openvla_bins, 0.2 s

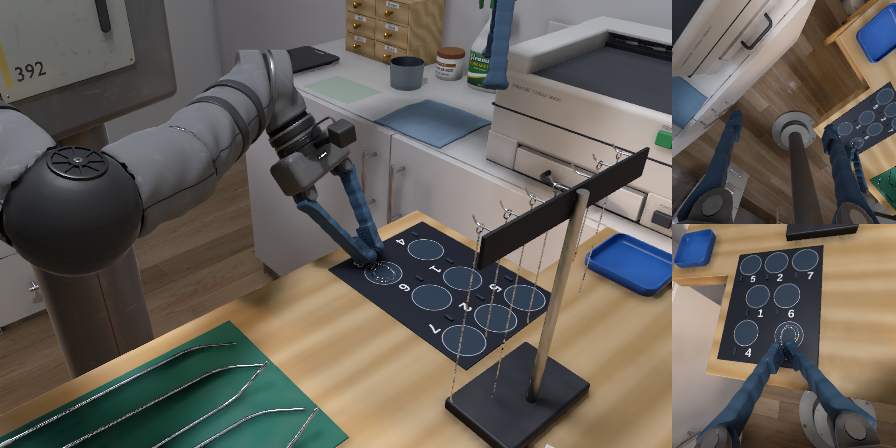R 42 35 791, 53 82 22, -58 54 -61, 2. L 235 -235 890, 1 84 54, -20 54 -82, 124. Camera 477, -1 -84 -54

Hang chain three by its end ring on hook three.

126 130 126 120 125 132 8 128 128 128 128 128 128 255
